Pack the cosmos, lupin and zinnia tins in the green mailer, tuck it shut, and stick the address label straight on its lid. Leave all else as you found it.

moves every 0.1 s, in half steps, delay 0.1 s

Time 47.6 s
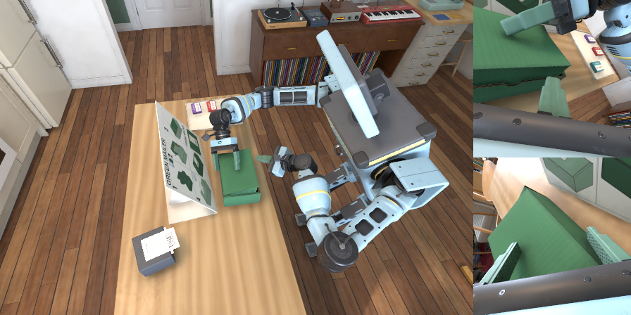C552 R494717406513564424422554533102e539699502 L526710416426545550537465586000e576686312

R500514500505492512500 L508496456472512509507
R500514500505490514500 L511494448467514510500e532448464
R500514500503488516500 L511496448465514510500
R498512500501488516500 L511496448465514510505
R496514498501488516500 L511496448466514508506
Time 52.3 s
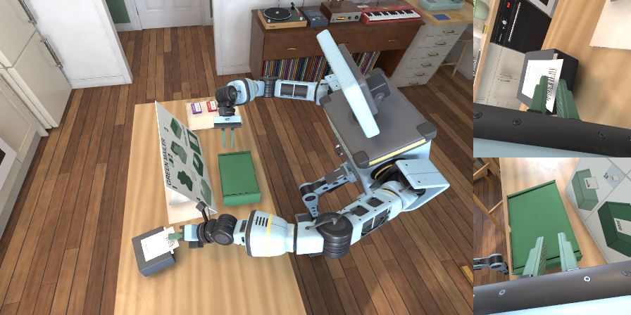C552 R495701423504564424400500495020e542695517 L449715333415553507553581525013e571673321

hold
L500502498500500500500
L500502500
hold
hold
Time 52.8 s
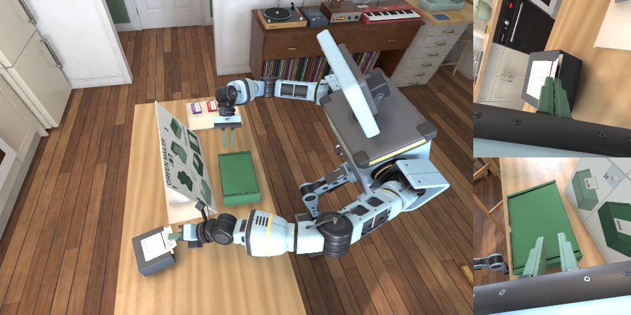C552 R495701423504564424400500494020e542695517 L449713332415552507552582524000e571673321

L498476498
L494448498
L496418498
L506408502
L526414505
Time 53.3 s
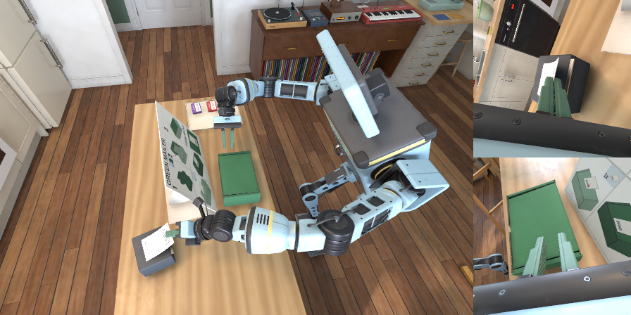C552 R495701423504564424400500494020e542695517 L448704332415552507552582524000e571670321

L547438512500502500500
L571468516500504500500e557438449
L591490519500504500500e571442442
L601502521500504498500e573474434
L605502525500506498500e571496434
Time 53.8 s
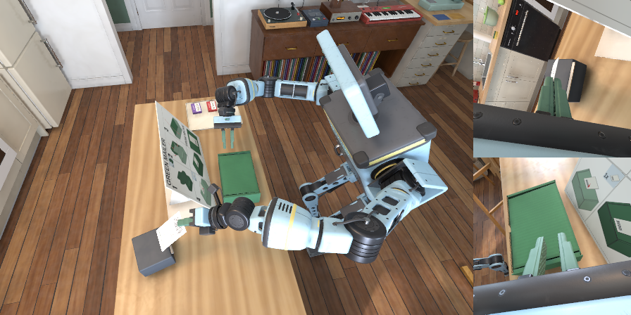C552 R495701423504564424400500494020e542695517 L463690335415552508552582523000e584654311

L605500525e571510436
L603500525500504500500e567516443
L595502531500506500500
L588500539500506498500e548520464
L576500546500506498500e533518476
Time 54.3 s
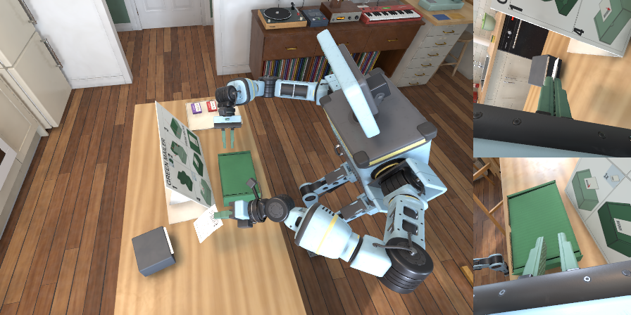C552 R495701423504564424400500494020e542695517 L490690342415552511553582521000e602656295

L565502551500508500500
L553502563500508500500
L542502572500508498500
L530502582500508498500
L519502589500510500500e463482526
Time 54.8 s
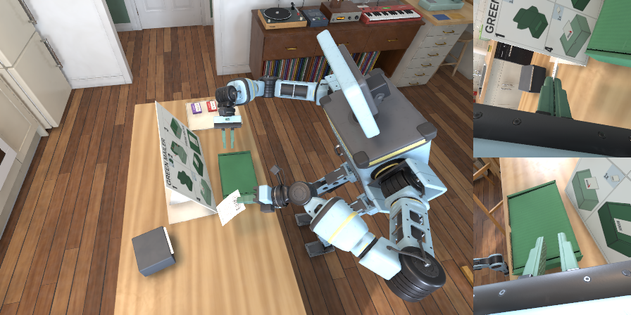C552 R495701423504564424400500494020e542695517 L506690357416552516554582518000e606658292

L509504597500510500500e450478538
L501502602500510500500e439480549
L497504606500510498500e437484553
L495502606500510500500e437484561
L497500608500510500500e439488565
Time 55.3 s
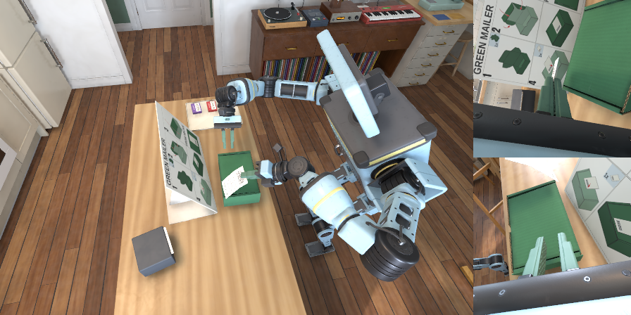C552 R495701423504564424400500494020e542695517 L509690383418552524556582513000e592654303

L497502604500510500500e445488567
L496518580502508500500
L497532550502506500500
L499528522
hold
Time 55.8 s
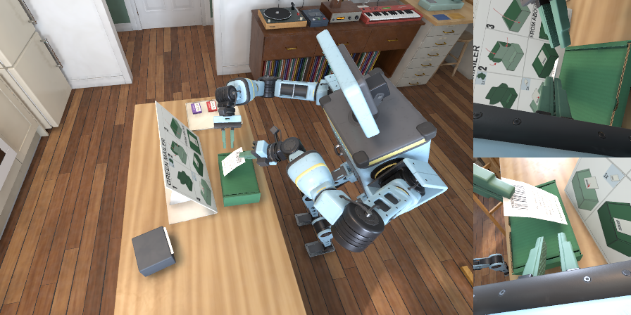C552 R495701423504564424400500494020e542695517 L508694406420552530557582509000e579653318

hold
hold
hold
hold
hold
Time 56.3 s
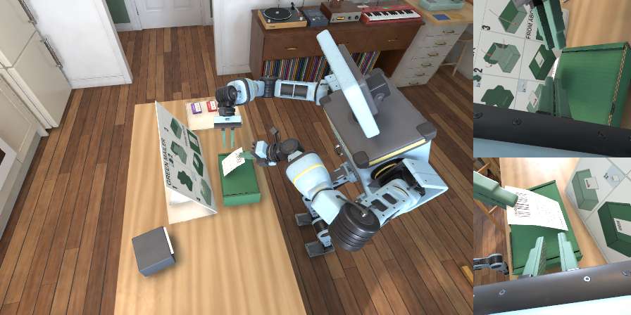C552 R495701423504564424400500494020e542695517 L508695407420552531557582509000e578654319

L500500498
hold
hold
hold
R502502492 L506516502
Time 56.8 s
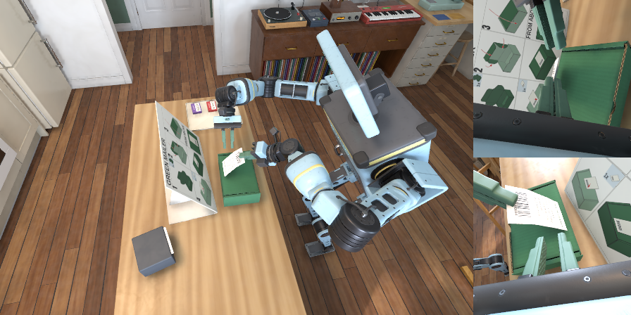C552 R495701423504564424400500494020e542695517 L508695407420552531557582509000e578654318

R503506484 L514532505
R505510472500498500500 L518540505
R506510462 L520540503e494518498
R506514452 L520540503
R509518448 L518540503
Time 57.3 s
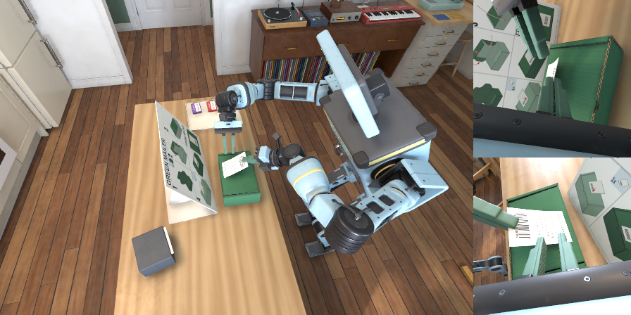C552 R496703416505564424400500494020e541696513 L512704408420552531557582509000e576658318

R509528448 L514542503
R506532452 L510540501
R506532470 L504524500
R503528490 L502508500
R500524502
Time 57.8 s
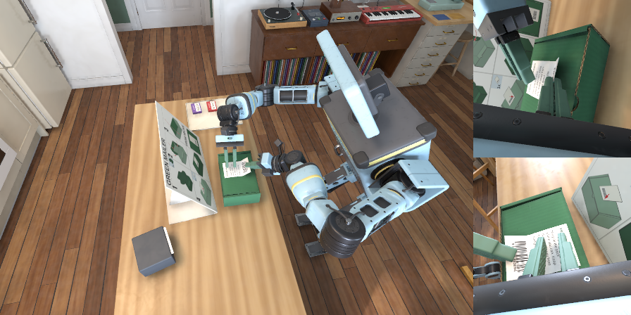C552 R498711405505565424400500494020e539699505 L514713408420552531557582509000e574665318

R500522502
R500514500
hold
hold
L494492500500502500520
L492486500
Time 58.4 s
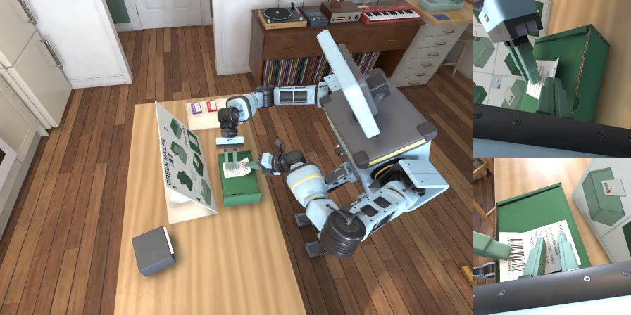C552 R498714405505564423400500494020e540701506 L514713408420552531557582509000e574665318

L506488500e504484502
L526494503
L536498506
R502504500 L536500500
R512488503 L538486470
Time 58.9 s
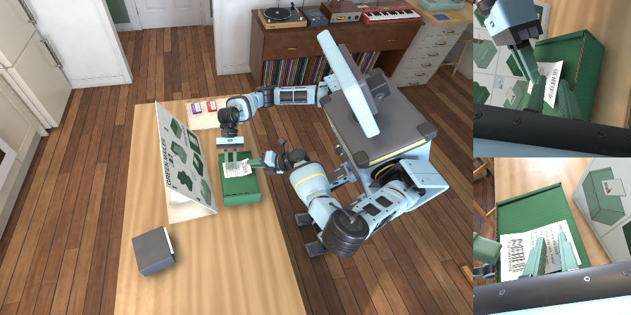C552 R498714405505564423400500494020e540701506 L518710409420552531557582509020e575663318

R526470505 L537470438e555478439
R548472506e504486530 L526460419e572474428
R562494509 L514462415500500500503e580482430
R552512509 L500464418
R536520506 L492468423500500500507
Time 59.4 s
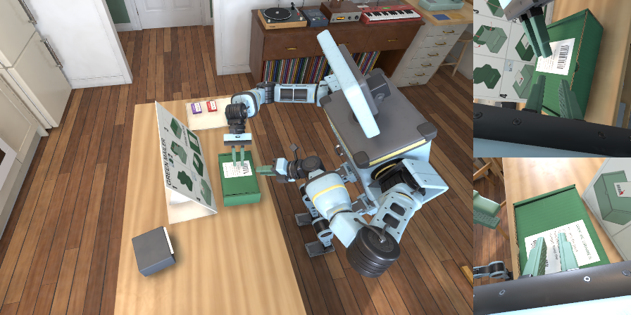C552 R507710406504564424400500494020e541699512 L526703393420552531556582509023e590659303

R520524503 L483468431
R506524500 L483472441
R500516500 L488482465
L495494488
hold
